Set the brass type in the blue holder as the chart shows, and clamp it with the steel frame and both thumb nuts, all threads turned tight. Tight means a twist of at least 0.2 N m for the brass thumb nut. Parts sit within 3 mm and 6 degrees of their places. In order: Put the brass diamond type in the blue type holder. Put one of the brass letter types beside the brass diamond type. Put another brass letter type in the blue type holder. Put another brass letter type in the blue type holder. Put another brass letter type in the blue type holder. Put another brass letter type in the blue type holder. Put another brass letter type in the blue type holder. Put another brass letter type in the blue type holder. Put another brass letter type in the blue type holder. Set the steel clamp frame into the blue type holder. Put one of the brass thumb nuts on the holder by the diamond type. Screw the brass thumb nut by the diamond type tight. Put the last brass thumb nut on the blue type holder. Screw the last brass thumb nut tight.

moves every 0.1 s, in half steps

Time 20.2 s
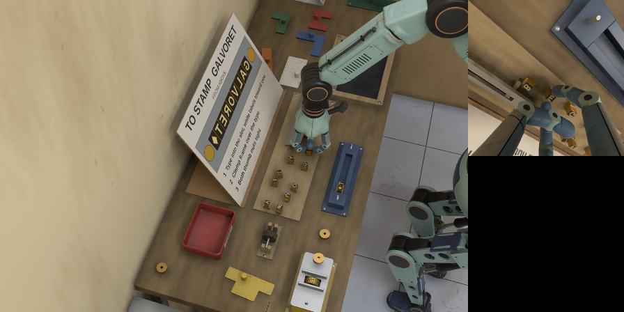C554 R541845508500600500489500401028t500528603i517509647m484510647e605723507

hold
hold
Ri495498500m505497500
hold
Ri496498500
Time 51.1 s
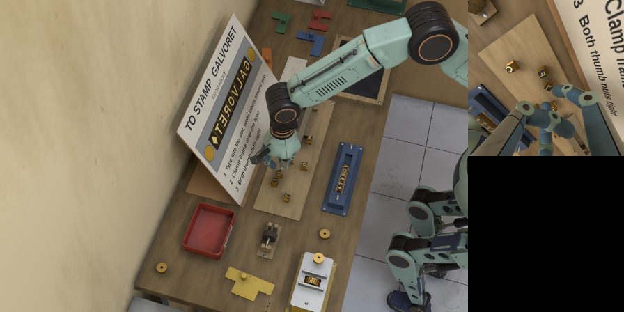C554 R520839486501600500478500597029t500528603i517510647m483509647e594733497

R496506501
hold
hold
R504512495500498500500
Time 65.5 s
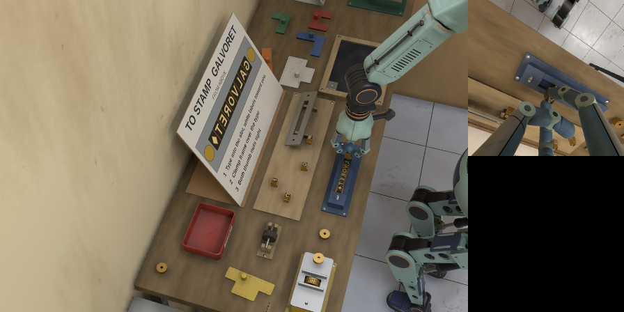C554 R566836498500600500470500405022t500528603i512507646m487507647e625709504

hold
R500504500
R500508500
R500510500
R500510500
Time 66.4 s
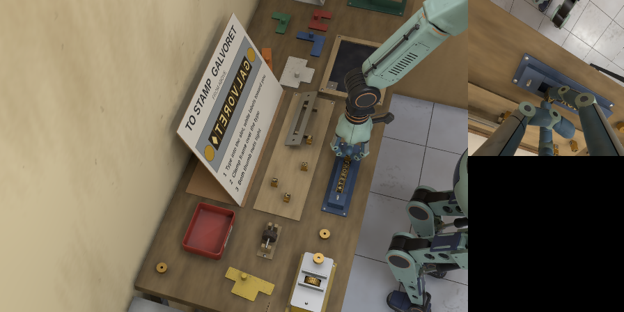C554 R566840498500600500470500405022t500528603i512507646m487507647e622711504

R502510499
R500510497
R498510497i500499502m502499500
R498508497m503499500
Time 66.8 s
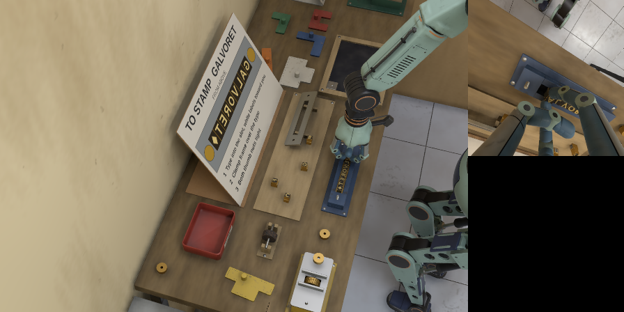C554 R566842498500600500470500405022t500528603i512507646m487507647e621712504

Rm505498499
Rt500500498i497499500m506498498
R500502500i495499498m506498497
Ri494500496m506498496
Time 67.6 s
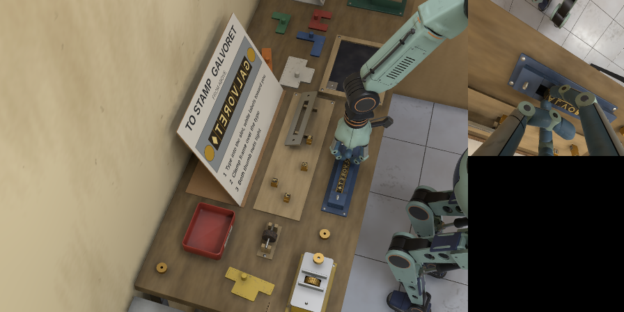C554 R566843498500600500470500405022t500528602i514507647m488506646e620712504

Rt500500501i489501496m505501499
Rt500499498i489500496
Ri489499497m506500500
hold
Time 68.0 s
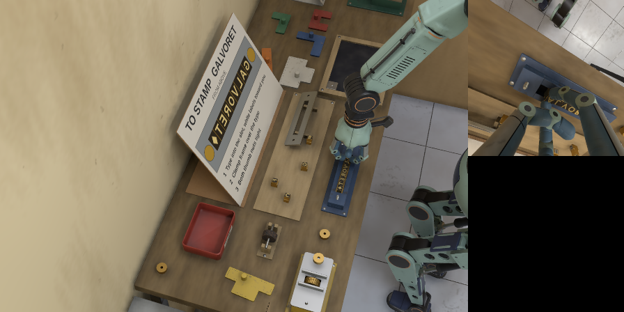C554 R566843498500600500470500405022t500528600i511508646m486508647e620712504

Ri506503499m497502499
Ri506503499m495503499
Rt500500501i506504499m494504499
Rt500501502i505503500m497502500
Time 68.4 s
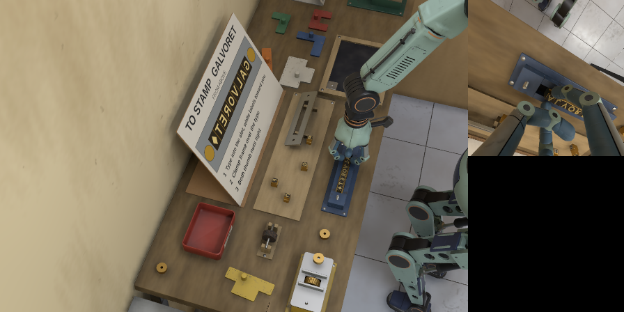C554 R566843498500600500470500405028t500527600i516510645m483510647e620712503

Ri502501501m501500500
Rt500501502i500499501
Rm502499500
Ri498498500
Ri499499500
hold
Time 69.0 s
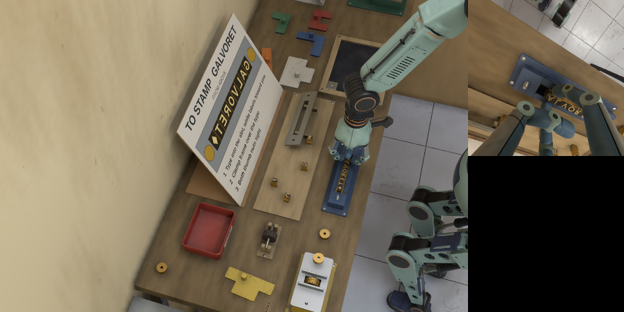C554 R566843498500600500470500405029t500529603i517510646m484510647e620712504

hold
hold
R494478499
R483460497500498500500
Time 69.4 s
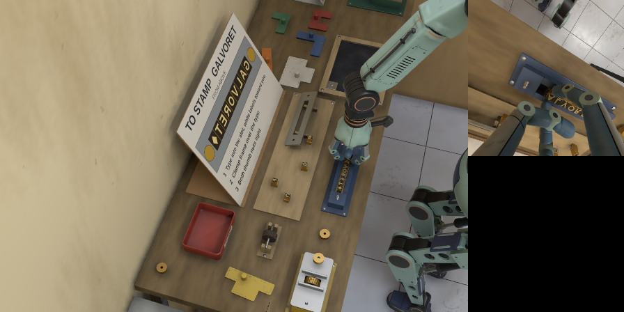C554 R565841498500600500469500405029t500529603i517510646m484510647e621711504

R445468493500492500500
R406488487499486498500
R388500485499484498500
R392504485500484500500
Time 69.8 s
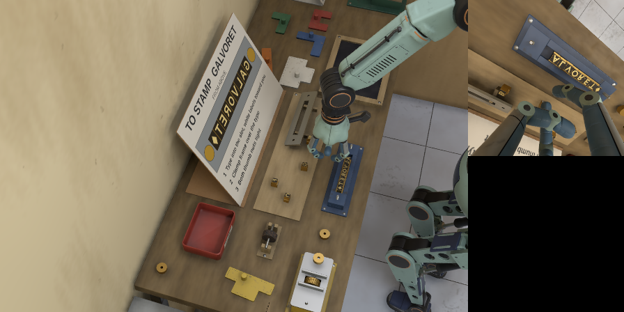C554 R548836495501600499478500402029t500529603i517510646m484510647e613716502

R423514489501490502500
R459524495501496502500
R483518497
hold
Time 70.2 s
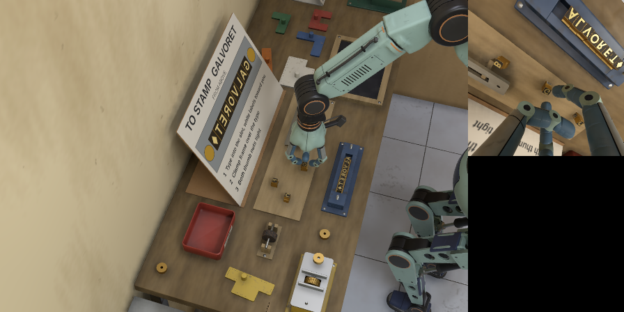C554 R537840494501600500483500401029t500529603i517510646m484510647e604723501

hold
hold
R500512507498502501500
R501524512
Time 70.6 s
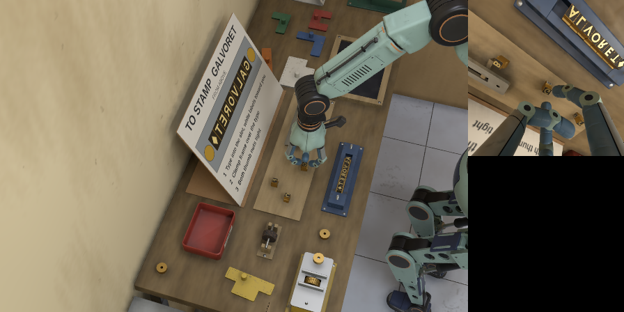C554 R537840494500600500483500402029t500529603i517510646m484510647e604723501

R501526509500502500500
R501520504
R501512502
hold
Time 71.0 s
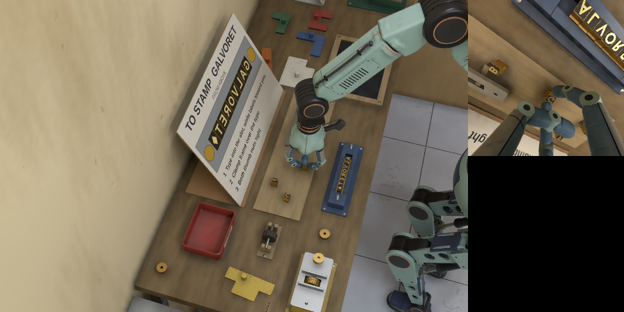C554 R537845495500600500481500402029t500529603i517510646m484510647e602725502

hold
R500500500i495497501m505497500
hold
hold
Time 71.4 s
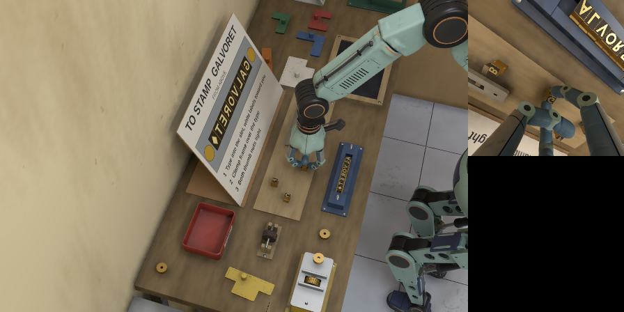C554 R537845495500600500481500402026t500529603i515509647m486509647e602725502

Ri497498499
Ri496498498m503498499
Ri494497497m504498498
Ri493498497m505498498
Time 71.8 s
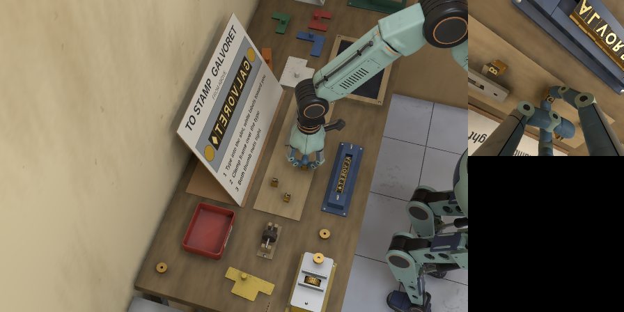C554 R537845495500600500481500402022t500529603i513507647m487506647e602725502

Ri492498496m507499497
Ri492499496m508500497
Ri491500496m509501496
hold
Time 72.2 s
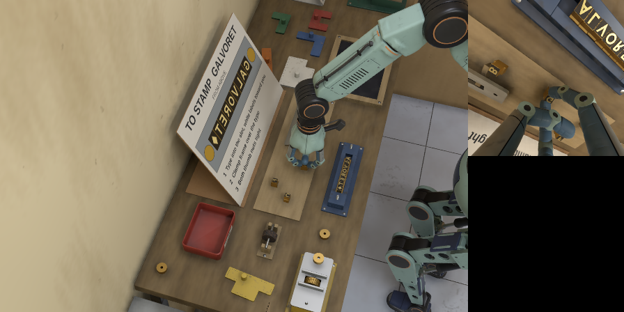C554 R537845495500600500481500402022t500529603i512506646m487506647e602725502

hold
R500482500
R503464500
R521452505500502500500
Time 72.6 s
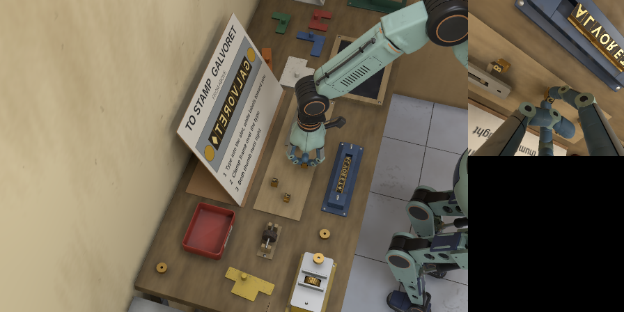C554 R537843495500600500481500402022t500529603i512507647m487507647e604723502

R543452508500506500500
R571468513500510500500
R592488517500512500500
R596498519500512500500
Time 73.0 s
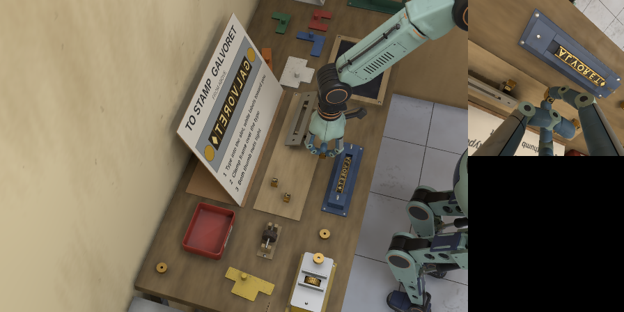C554 R552835498499600500475500403022t500529603i512507647m487507647e617714503

R590502518500510500500
R564506513500506497500
R540510508500504497500
R518508504
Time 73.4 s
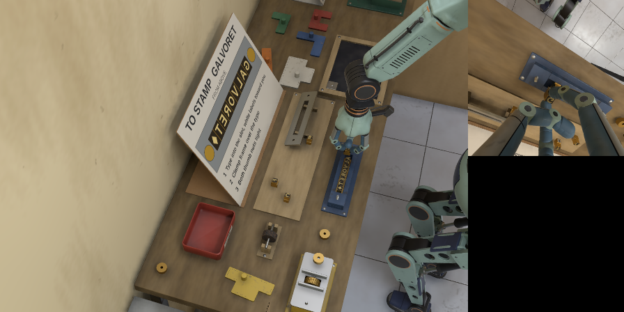C554 R566836501500600500470500405022t500529603i512507647m487507647e625709505

hold
R502500499
hold
hold
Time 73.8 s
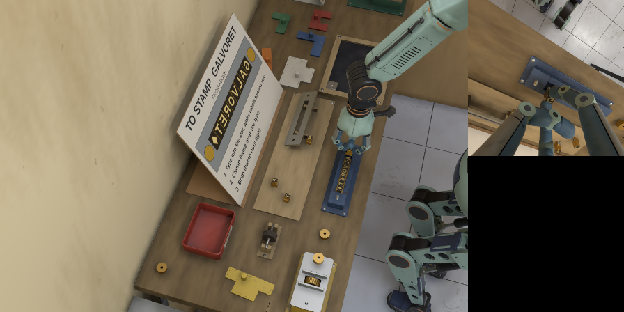C554 R567836501500600500470500405022t500529603i512507647m487507647e626709505

hold
R500502500500502500500
R500506500500504500500
R500510500500506500500
R500512500500506500500
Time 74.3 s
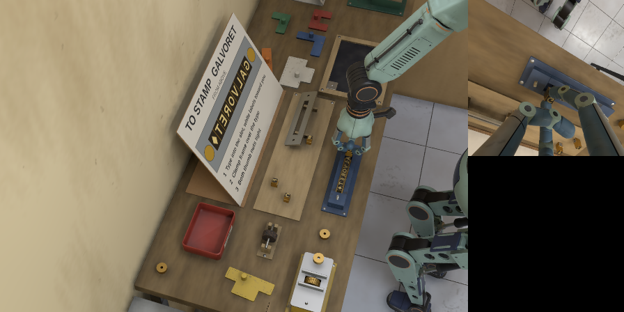C554 R567838501500600500467500406022t500529603i512507647m487507647e625710505

R500512500
R500510500
R500510500
R500512500
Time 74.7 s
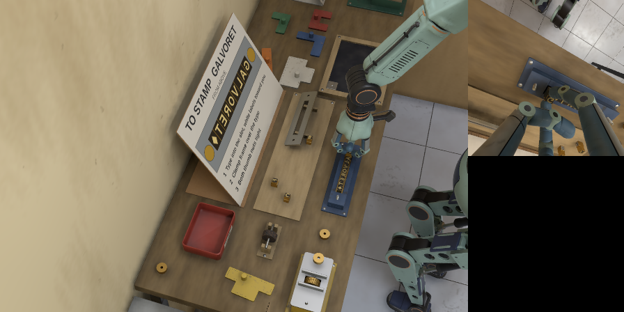C554 R567840501500600500466500406022t500529603i512507647m487507647e623711505

R500512500
R500510500
R500508500i499500500m501499500
Rm502498500
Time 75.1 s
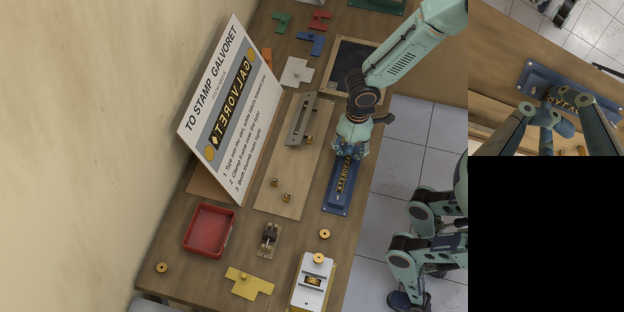C554 R567843501500600500466500406022t500529603i512507646m487507647e621712505

Rt500499499i499500501m503498500
Rt500499498i498500500m505498499
Ri496499499m506498498
Ri500501499m501500499
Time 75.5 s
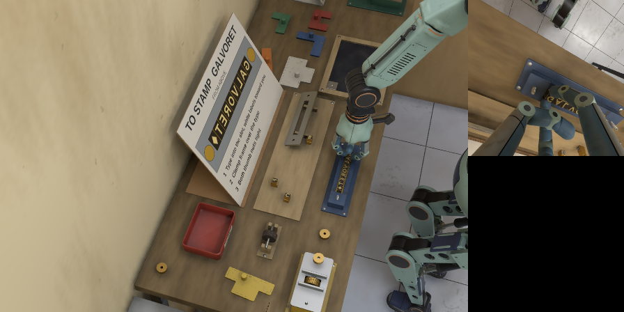C554 R567843501500600500466500406022t500528601i514507648m488506648e621712505

Ri502502499m498502499
Rt500501501i503503499m496503499
Rt500501502m495503500
Ri501501500m497502500
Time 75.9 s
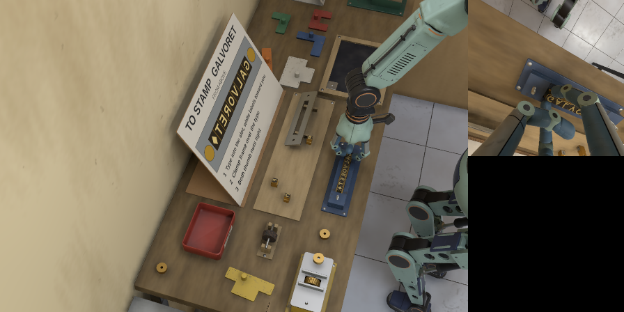C554 R567843501500600500466500406027t500528602i516509647m484509647e621712505

Rm499501500
hold
hold
hold
hold
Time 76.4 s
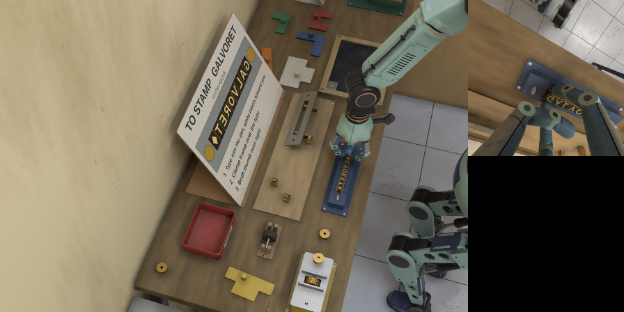C554 R567843501500600500466500406028t500529603i516510647m483509647e621712505

R495478504500504500500t500488521
R487460512499512498500t500453541i510506500m490506500
R461468538500542493500t500444539i515508500m486509500
R434486566499574488500m487508500
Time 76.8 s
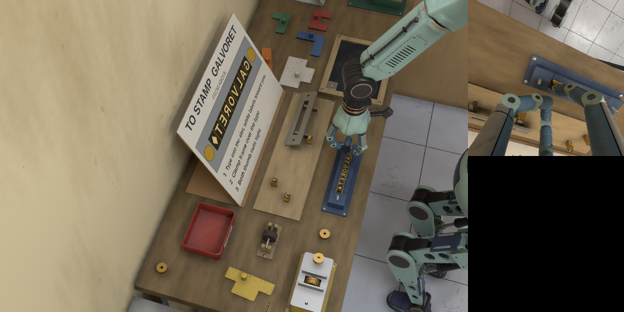C554 R565837503501600499459500409017t500503634i520512647m479512647e622711506

R423498574501592484500t500473506
R427502570505598484500
R432502567508600484500
R434502566510598483500
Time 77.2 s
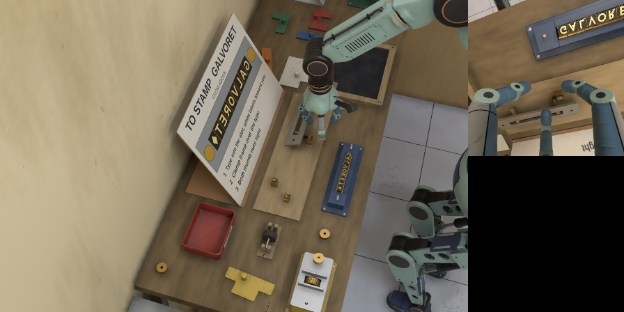C554 R548836520513599496407511465055t500465646i531518647m469518647e608721512

R427502570511594482500
R426504571513588483500
R446514555510558490500
R468520534506528495500
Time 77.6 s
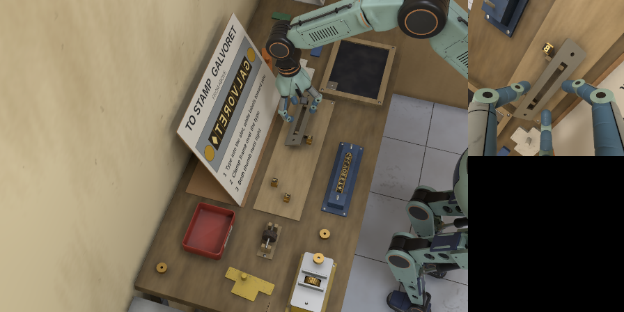C554 R534838534522597493406523525055t500465646i531518647m469518647e595736519

R485514513
R497506502
hold
hold
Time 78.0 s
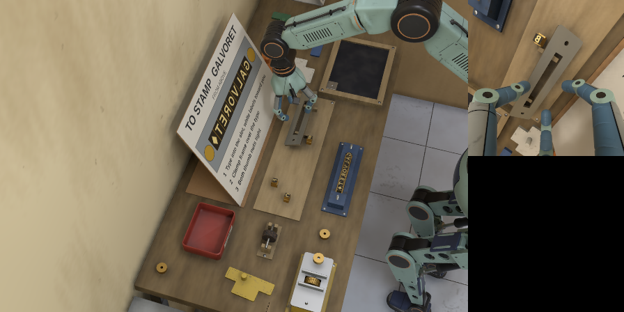C554 R532840536522597493407523529055t500465646i531518647m469518647e594739520

R500512500
R503524500
R503528500
R503524500
